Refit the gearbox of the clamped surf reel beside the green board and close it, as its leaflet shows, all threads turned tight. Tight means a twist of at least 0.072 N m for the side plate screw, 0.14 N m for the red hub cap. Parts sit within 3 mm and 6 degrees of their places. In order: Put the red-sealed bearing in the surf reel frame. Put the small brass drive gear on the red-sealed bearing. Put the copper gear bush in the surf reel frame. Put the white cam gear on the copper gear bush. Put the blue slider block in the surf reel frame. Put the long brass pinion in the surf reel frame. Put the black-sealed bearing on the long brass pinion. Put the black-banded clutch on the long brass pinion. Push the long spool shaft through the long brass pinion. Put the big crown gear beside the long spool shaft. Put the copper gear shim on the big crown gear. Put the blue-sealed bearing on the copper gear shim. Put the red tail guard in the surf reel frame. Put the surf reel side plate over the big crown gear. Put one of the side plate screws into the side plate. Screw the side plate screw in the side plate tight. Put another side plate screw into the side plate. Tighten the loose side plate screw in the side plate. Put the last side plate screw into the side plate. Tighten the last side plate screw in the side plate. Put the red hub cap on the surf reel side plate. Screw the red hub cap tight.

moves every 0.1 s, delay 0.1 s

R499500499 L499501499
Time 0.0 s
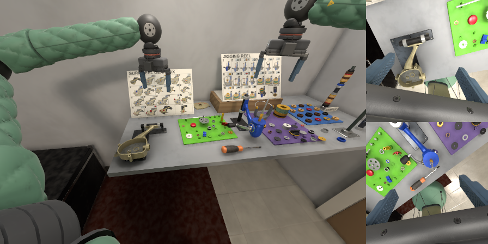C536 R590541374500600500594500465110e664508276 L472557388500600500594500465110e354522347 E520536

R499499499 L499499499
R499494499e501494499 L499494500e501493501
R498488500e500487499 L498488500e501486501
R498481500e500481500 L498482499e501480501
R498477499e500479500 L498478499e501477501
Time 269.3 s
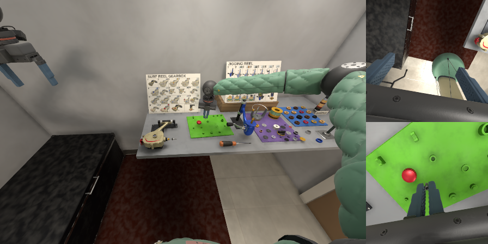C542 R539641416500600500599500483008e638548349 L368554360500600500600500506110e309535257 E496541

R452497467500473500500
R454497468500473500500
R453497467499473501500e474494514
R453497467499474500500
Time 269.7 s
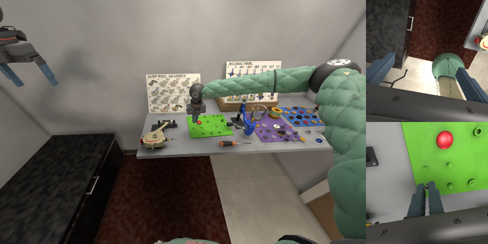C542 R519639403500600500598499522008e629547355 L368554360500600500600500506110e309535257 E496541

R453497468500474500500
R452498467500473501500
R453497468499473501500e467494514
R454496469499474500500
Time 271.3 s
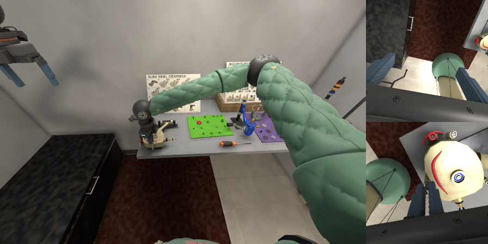C542 R458638361500600500514500599008e578547372 L368555360500600500600500506110e309535257 E496541

hold
R501501501500500501500
R501502501502500507500
R501503501503500513500
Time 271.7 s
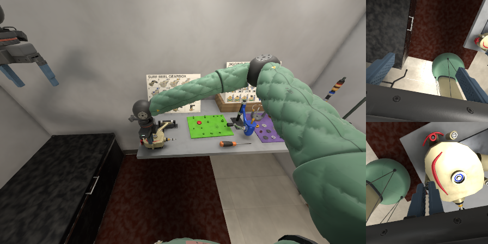C542 R458638361499600500514500599008e579547372 L368555360500600500600500506110e310535257 E496541

R502505501503500514500
R502505501502500510500
R501508501501500505500
R500511501e498503500
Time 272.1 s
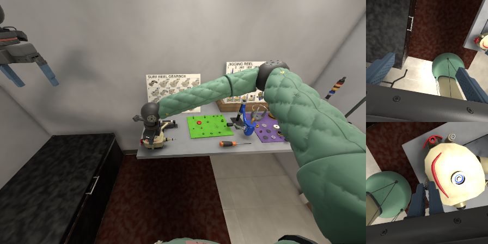C542 R458639361482598505514498599008e588552371 L368555360500600500600500506110e309535257 E496541

R500512501
hold
hold
hold
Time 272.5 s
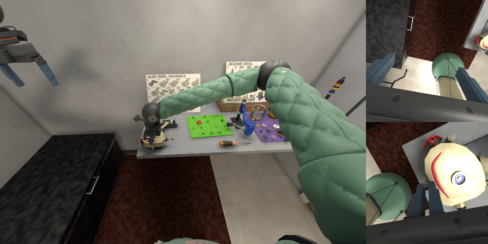C541 R458639361482598505514498599008e588551371 L368554360500600500600500506110e309535258 E496541

R499506501
R499501501
hold
R500502501
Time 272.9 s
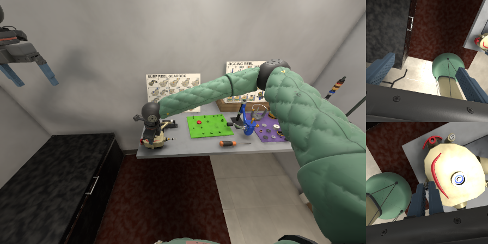C542 R458639361482598505514498599008e588551371 L368554360500600500600500506110e309535257 E496541

R501506501
R501510501
R501511501
R501511501
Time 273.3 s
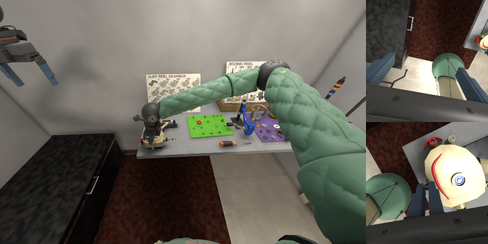C541 R458639361481598505514498599008e588551371 L368554360500600500600500506110e309535258 E496541

hold
hold
R499505501
R500499501
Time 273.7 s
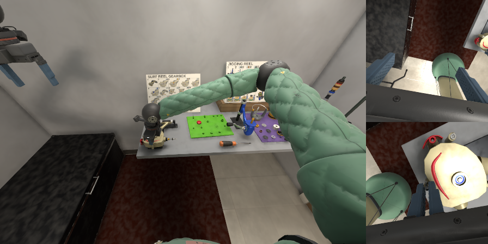C542 R458640361482598505514498599008e588552371 L368554360500600500600500506110e309535258 E496541

R502491501
R502491500
hold
R501500501
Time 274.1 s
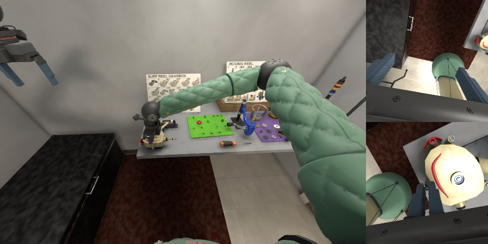C542 R458637361482598505514498599008e589550371 L368554360500600500600500506110e309535257 E496541

hold
hold
R501504501
R501508501
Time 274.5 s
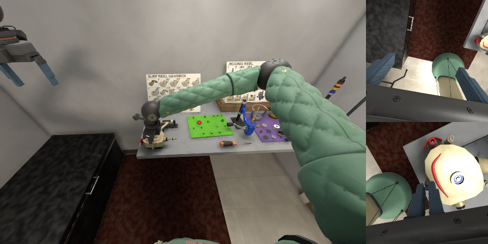C542 R458637361482598505514498599008e589550371 L368554360500600500600500506110e309535257 E496541

R501511501
R501512501
R501509501
hold
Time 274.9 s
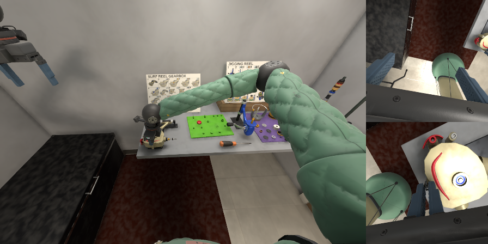C542 R458641361482598505514498599008e588552371 L368554360500600500600500506110e309535257 E496541

hold
R501503501498500495500
R501503501497500489500
R501503501497500486500
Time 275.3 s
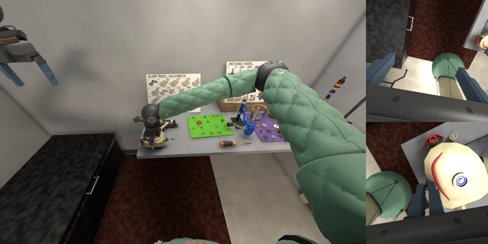C542 R458641361486599503514499599008e587552371 L368554360500600500600500506110e309535257 E496541

R501502501497500488500
R501502501498500493500
hold
hold
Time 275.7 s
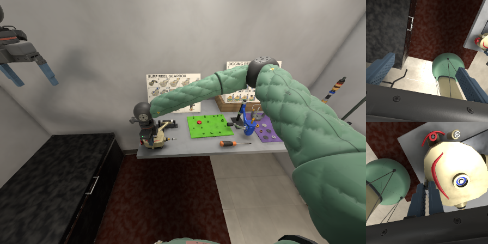C542 R458641361500600500514500599008e578549372 L368554360500600500600500506110e310535257 E496541

hold
R501502501500522499500e495494500
R501502501500545499500
R501502502500555500500
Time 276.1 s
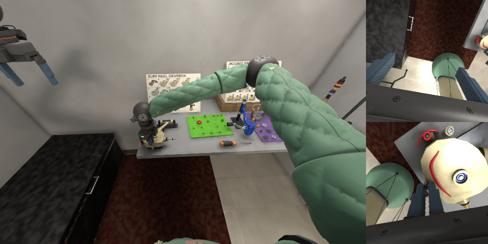C542 R458641361500600500533500594008e577547372 L368554360500600500600500506110e309534257 E496541

R501502503500557501500
R502502504500557500500e498498500
R503502505501557499500
R503502505501558499500
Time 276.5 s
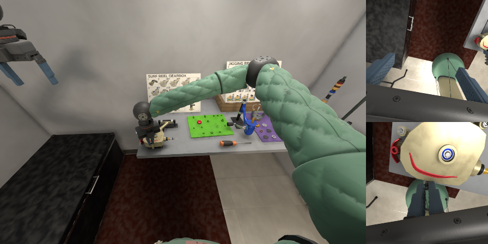C542 R458640360499600499591501542008e578549373 L368554360500600500600500506110e310535258 E496541

R504503504501557499500
R504504503501556499500
R504504502500557499500e497498500
R503504502500557499500
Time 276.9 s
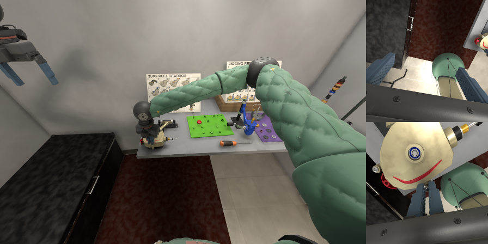C542 R458640361499600500593501464008e578549373 L369554360500600500600500506110e310535258 E496541

R503504502500557499500
R503504501500557499500
R503504502500557499500
R503503502500557499500e498499501
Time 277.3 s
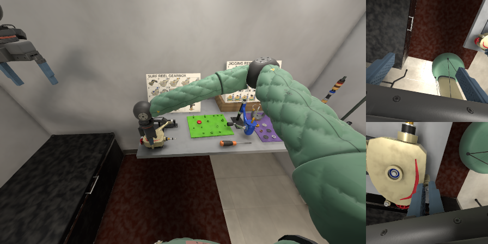C542 R458640361500600500539500408008e579549373 L368553360500600500600500506110e310534258 E496541

R502503502500558500500 Le498500494
R501503502501557500500e497497500
R501504502501558500500
R500501502500557500500
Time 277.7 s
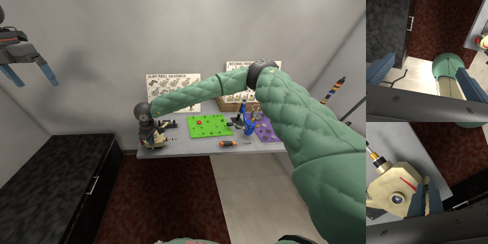C542 R459641361500600500461500408008e579551373 L368554360500600500600500506110e309535257 E496541

R501501503501557500500
R501501505501557500500e497499500
R502502505501558499500e496498500
R503503505501558499500e496499500
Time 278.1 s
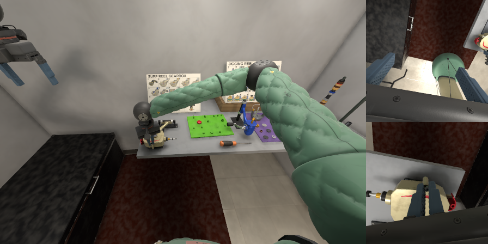C542 R458640360499600499407499464008e579552373 L368554360500600500600500506110e310534258 E496541

R503503504501557499500e498500501
R503503503500558499500e498500501 Le498501495
R503503502500557499500
R502504502500556499500
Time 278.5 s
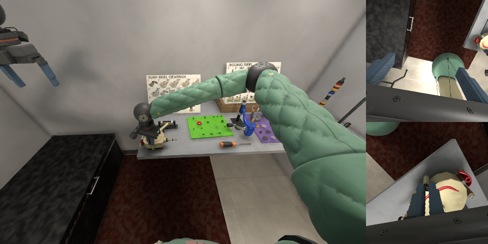C542 R458641361499600500410499544008e579553373 L369555360500600500600500506110e309535257 E496541

R502504502500556499500
R503504502500537499510
R503504502500494499506e496495500
R503503502500460499500e496493500 Le499501495
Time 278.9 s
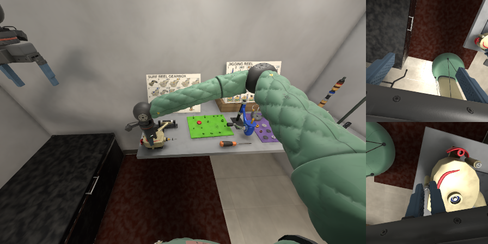C542 R458641361500600500450500587018e580555373 L368554360500600500600500506110e310535258 E496541

R501501502500446500500
R500500501500443500500
R501503500500443500500e496496500
R500501501500443500500
